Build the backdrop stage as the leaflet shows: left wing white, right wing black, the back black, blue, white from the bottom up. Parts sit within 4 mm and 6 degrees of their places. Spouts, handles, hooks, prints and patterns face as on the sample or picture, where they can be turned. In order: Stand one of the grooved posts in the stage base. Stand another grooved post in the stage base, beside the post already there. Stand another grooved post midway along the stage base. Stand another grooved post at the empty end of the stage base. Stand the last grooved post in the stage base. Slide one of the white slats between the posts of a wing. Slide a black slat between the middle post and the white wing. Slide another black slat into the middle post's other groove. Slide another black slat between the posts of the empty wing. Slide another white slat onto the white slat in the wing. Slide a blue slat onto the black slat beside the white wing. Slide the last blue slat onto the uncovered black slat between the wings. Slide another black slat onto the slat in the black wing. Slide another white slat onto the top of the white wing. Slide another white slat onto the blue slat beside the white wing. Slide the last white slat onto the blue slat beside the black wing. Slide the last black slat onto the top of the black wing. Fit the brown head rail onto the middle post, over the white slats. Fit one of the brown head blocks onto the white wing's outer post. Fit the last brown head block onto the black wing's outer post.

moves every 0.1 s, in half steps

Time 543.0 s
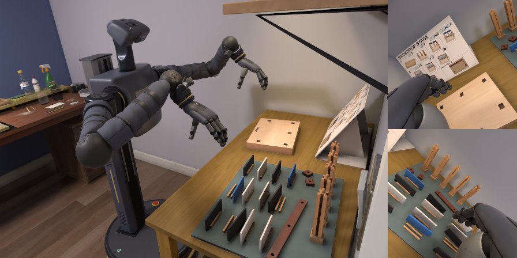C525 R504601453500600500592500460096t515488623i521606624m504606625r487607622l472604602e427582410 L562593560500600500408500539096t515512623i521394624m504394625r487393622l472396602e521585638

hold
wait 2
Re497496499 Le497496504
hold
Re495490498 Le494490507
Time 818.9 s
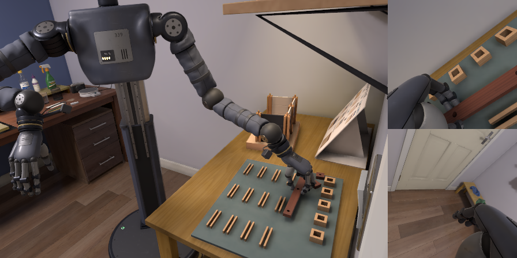C525 R384601411500600500512500401096t515488623i521606624m504606625r487607622l472604602e306543466 L581653447502600499416503554021t515471624i524436625m506435625r490459557l478459552e514592525

L525436553500498500500r500499499l500499499
L532438573
L537446584500498500500
L539452588500496500500
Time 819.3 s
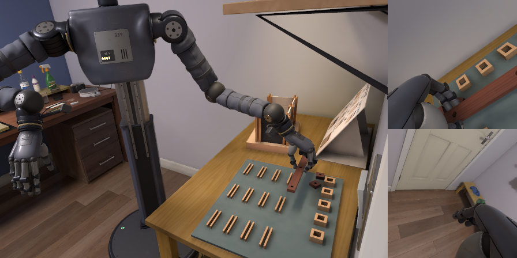C525 R384601411500600500512500401096t515488623i521606624m504606625r487607622l472604602e306543466 L588641463503600499415503552021t515471624i524436625m506435625r490458556l478458551e517589539

L540452590
L538452590500498500500
L538452590500496500500
L535452589
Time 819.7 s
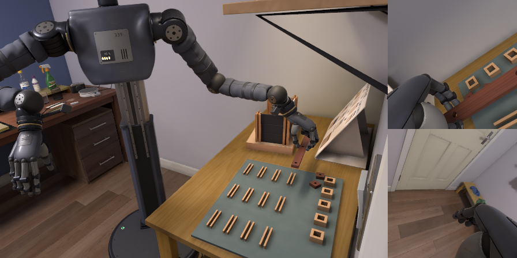C525 R384601411500600500512500401096t515488623i521606624m504606625r487607622l472604602e306543466 L596630482503600499413503550021t515471624i524436625m506435625r490458556l478458551e520583554

L533452590501496502500
L532454593
L531456594502498499500
L529456595502496499500
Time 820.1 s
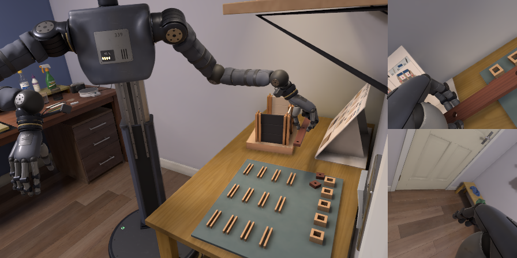C525 R384601411500600500512500401096t515488623i521606624m504606625r487607622l472604602e306543466 L604620503503600499412503548021t515471624i524436625m506435625r490458556l478458551e521576566

L527458596e497460554
L523460597500498500500
L520462599500498500500
L511466603500496500500
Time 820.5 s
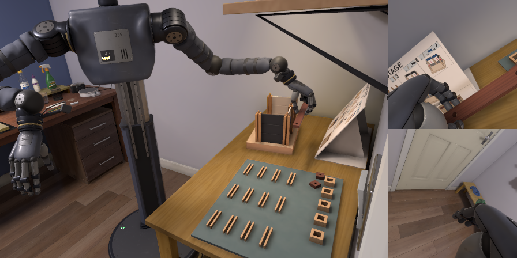C525 R384601411500600500512500401096t515488623i521606624m504606625r487607622l472604602e306543466 L608612524503600499411503546021t515471624i524436625m506435625r490458556l478458551e519568578

L504468604
L500472604500498500500e469486532
L497476603500496500500e465500521
L495484593e471500518
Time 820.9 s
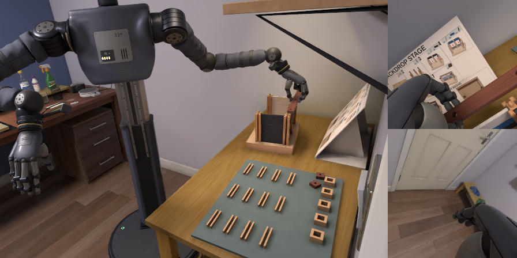C525 R384601411500600500512500401096t515488623i521606624m504606625r487607622l472604602e306543466 L608606546503600499410503544021t515471624i524436625m506435625r490458556l478458551e512564585

L496494577e477504508
L499508549e485518492
L499520522e491520486
L500516504
